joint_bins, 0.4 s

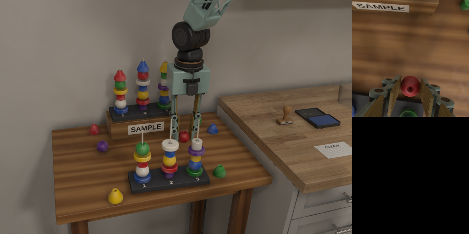R joints -26 50 99 0 31 30, 764 353 104, 1 0 -100, -7 -100 0, 41. Torso joints 253. Base. Camera -197 729 720, 83 -30 -47, -31 -95 5

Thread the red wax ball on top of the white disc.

122 106 132 128 146 134 51 128 128 128 128
